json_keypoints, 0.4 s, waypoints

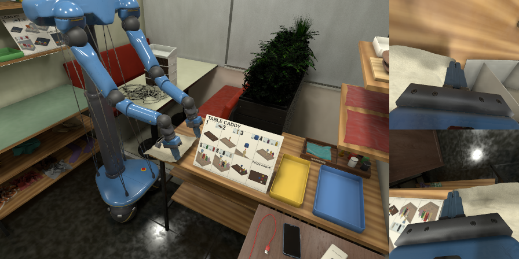R 678 -216 65, 34 -1 -94, -94 3 -34, 2. L 687 28 65, 35 -1 -94, 94 -3 35, 2. Base. Camera 1191 -1048 915, -37 74 -56, 89 46 2
{"right": {"points": [636.4, -214.8, 177.8, 688.0, -216.4, 68.9, 667.7, -215.9, 61.5]}, "left": {"points": [645.1, 29.8, 177.8, 696.6, 28.1, 68.9, 676.4, 28.7, 61.4]}, "base": [0.0, 0.0, 0.000]}

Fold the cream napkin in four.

{"right": {"points": [647.4, -214.9, 176.7, 698.1, -216.5, 67.5, 679.3, -216.0, 60.6]}, "left": {"points": [655.9, 29.4, 176.7, 706.7, 27.7, 67.5, 687.9, 28.2, 60.6]}, "base": [-0.3, 0.0, 0.000]}
